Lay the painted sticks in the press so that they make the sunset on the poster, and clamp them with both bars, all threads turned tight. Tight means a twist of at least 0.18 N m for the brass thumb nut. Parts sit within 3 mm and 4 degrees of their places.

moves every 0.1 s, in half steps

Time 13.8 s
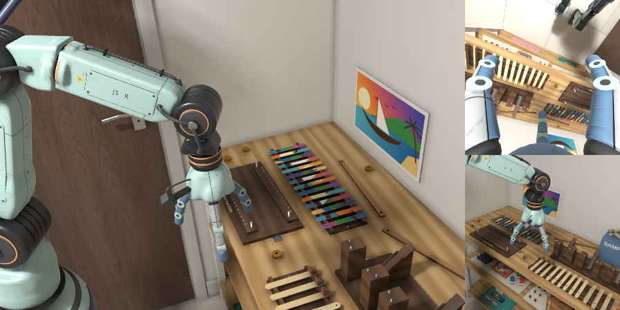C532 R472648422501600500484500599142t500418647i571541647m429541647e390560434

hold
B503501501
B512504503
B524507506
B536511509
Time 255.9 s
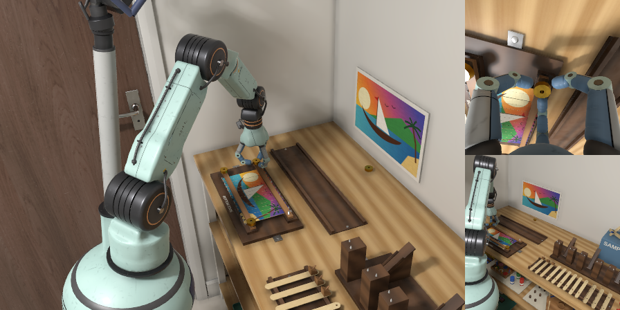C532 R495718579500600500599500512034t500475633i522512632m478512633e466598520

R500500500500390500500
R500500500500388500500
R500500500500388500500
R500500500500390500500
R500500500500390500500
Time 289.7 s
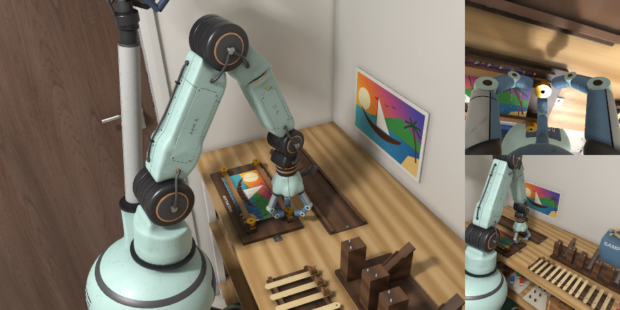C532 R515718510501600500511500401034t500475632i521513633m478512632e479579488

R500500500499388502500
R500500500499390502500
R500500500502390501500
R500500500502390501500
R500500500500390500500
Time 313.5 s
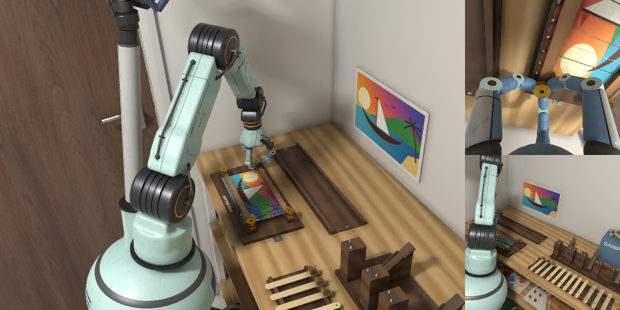C532 R494718579501600500400501504020t500481632i516508632m486510632e474593522

R503498500500618500500
R501498498500618500500i486494491
R501498498500618500500
R503498497500618500500
R503498497500618500500
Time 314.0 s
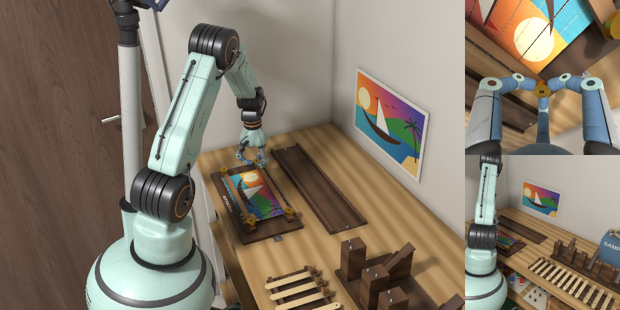C532 R495719579501600500460500591020t500481631i515508632m486510632e474593522

R500498497500618500500
R500498497500618500500
R500498497502618501500m511489491
R500498497502618501500
R500498497500618500500
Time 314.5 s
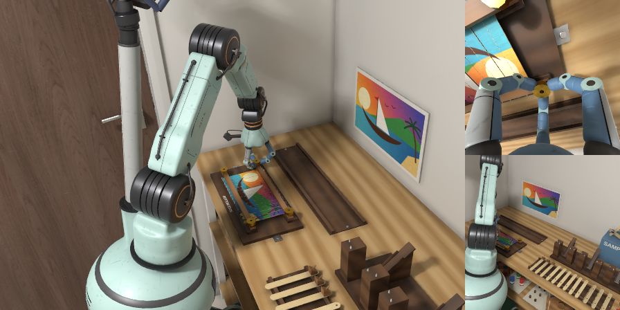C532 R495719579500600501564499577020t500481631i515508632m486510632e475593522

R500500497500618500500
R497498497500618500500
R497498497500618500500
R498500499500618500500
R498498499500618500500m510488491
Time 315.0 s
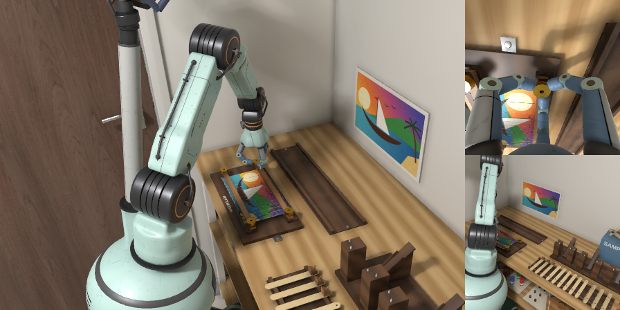C532 R495719578500600501597500476020t500481631i516508632m486510632e475593522

R497498500500618500500
R497500500500620500500
R497498500500618500500t500506496i489496493m509492493
R499498502500618500500t500502499i496499498m503497498
R499500502500612500500t500499500i500501500m499500500
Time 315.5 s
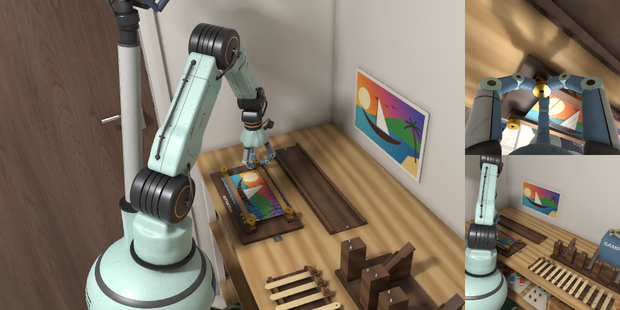C532 R495719578500600501522500402021t500480632i517506632m487511632e475593522

R499500502501570498500t500497500i502503500m496500500
Rt500495500i503504500m494500500
R500500500500504500500t500496500
Rt500499500i502502500m498501500
Ri502502500m497500500
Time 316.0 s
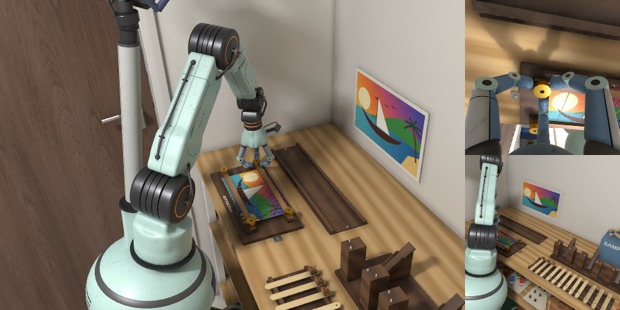C532 R495719578501600501491501400030t500475632i520510632m482513632e475593522

R500500500500486500500t500500501
R500500500500446500500
R500498500500410500500
R500498500498396499500i500501500m499500500
R500498500498394499500
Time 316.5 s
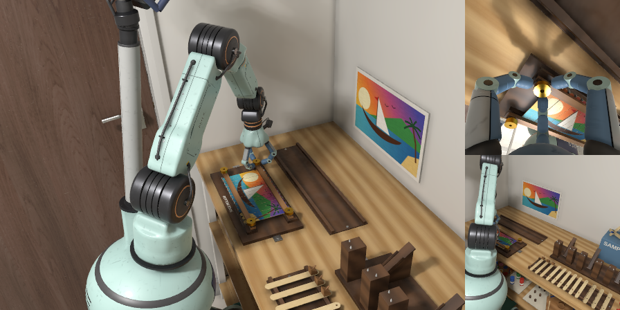C532 R495718578501600501547500412033t500475633i521512632m479513632e474593522

R500500500500394500500
R501500498500394500500
R501500498500394500500
R500500500500392500500
R500500500500392500500
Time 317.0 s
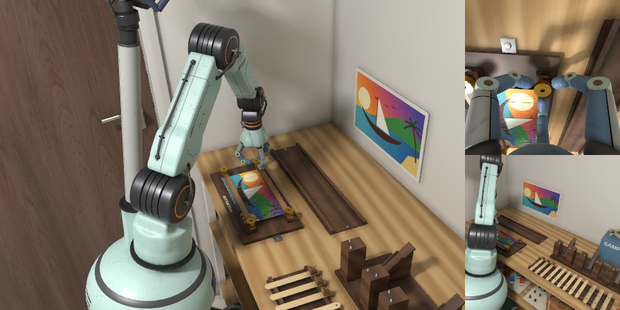C532 R495718578501600501600499494033t500475633i521512632m479513632e474593522

R500500500498394499500
R500500500498392499500
R499500502500394500500
R500500500500394500500
R500500500498392499500
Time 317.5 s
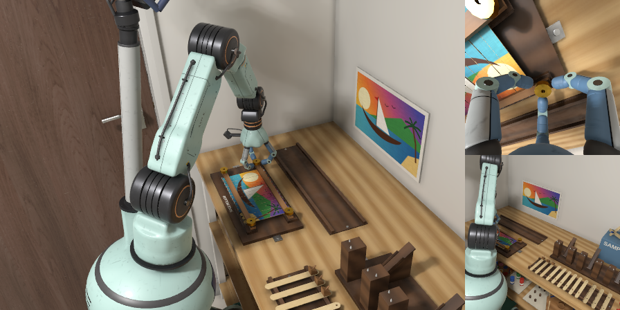C532 R495718578501600501567499574033t500475633i521512632m479513632e474593522

R500500500498392499500
R500500500500392500500
R500500500500392500500
R500500500498394499500t500506500i496498500m504497500
R500500500498392499500
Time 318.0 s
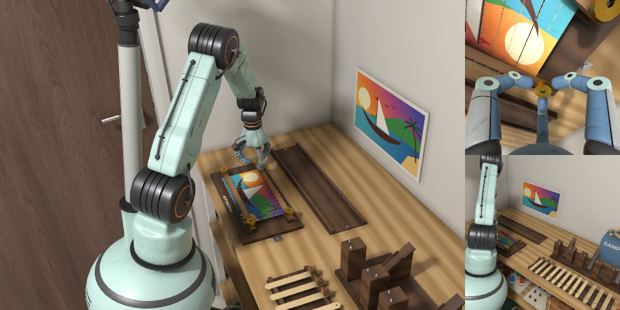C532 R495718578501600501462500592032t500476633i521512632m479512632e474593522

R500500500500408500500i496498500
R500500500500448500500t500503500i496497500m504498500
Rt500498500i496497500m500501500
Ri498499500m500501500
Rt500503497i496498497m505498497
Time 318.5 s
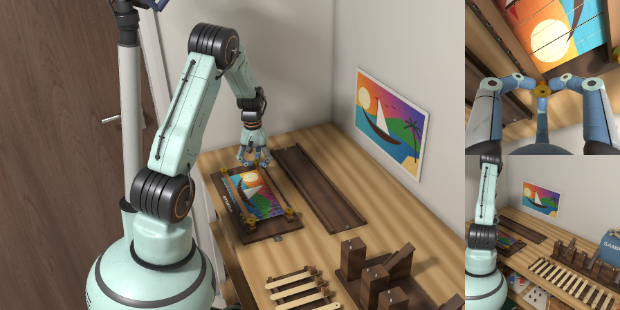C532 R495718578501600501426500568024t500480633i516509633m482510633e474593522

R500502500500514500500t500507496i493496494m509495494
R500502500500554500500t500505497i494497496m508496496
R500500500500590500500t500504498i494497496m507496496
R500498500500604500500t500505497i491497495m508494495
R503498500502608501500t500506497i489499494m508491494
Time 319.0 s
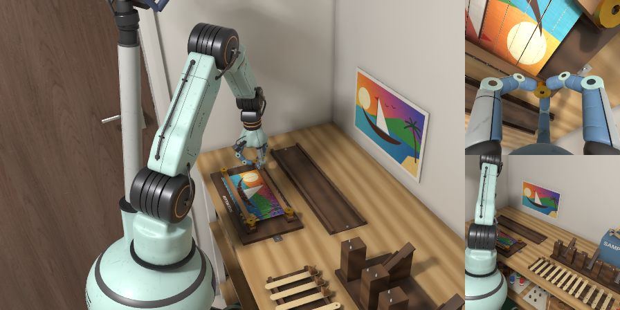C532 R494718578501600500474500597021t500482631i517505631m486514632e474593522

R503500500502608501500t500507497i487500494m508487493
R501500498500608500500t500508495i486499492m506485492
R503498497500608500500t500509495i486500493m505482492
R504498495502600501500m504481492
R504498495502572501500i487502494m503480492
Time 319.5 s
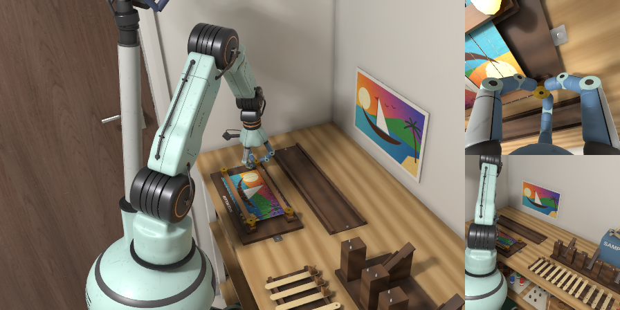C532 R494719579501600501566499575019t500482631i515504630m490516631e474593522

R502498494502550501500m503479492
R502498494500540500500
R501500498500484500500t500509494i486504493m503478491
Ri483505493
R500500500
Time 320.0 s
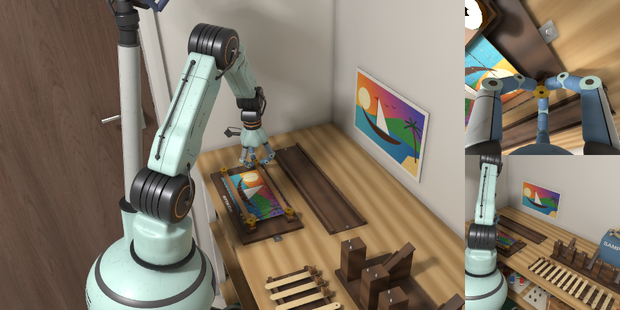C532 R494718579501600501574499567019t500482631i515504631m484510632e474593522

hold
hold
R501500498500500500500t500504498i494500497m506493496
R501500498500498500500t500500501i500499500m501500500
R501500498500496500500t500498500i502501500m499501500
R501498498500496500500t500496500i503503500m497501500
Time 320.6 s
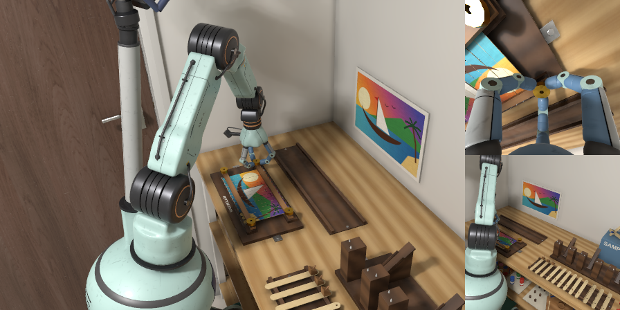C532 R494718579501600501573499569023t500480632i517504631m483511632e474593522

R500484500t500491501i507507500m493503500
R500464500t500492500i508509501m492503500
R498442496t500495500i506507501m496502500
R499426489t500497500i504505501m497502500
R497424469499498502500t500493505i512508512m488507511
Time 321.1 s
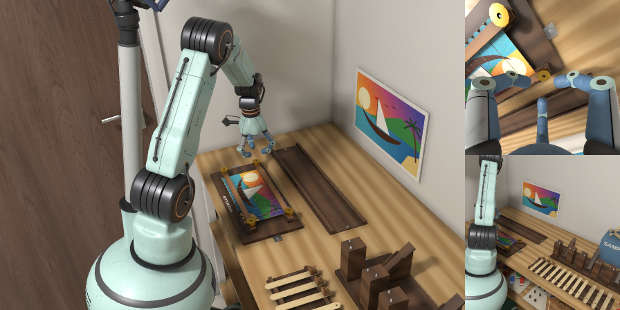C532 R494704577501600501572498569041t500471633i525514632m475514633e471587516

R495430447t500483513i522513515m478513514
R495438431t500470513i522513511m478513511
R494444422i517510505m482510505
R494450425i509506501
R495452431
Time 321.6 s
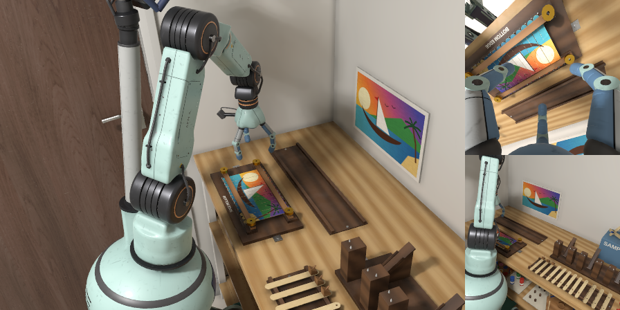C532 R492688558501600501572499570102t500441647i550529647m449529647e464575495

R495464447
R495476462
R500488482
hold
R500500500
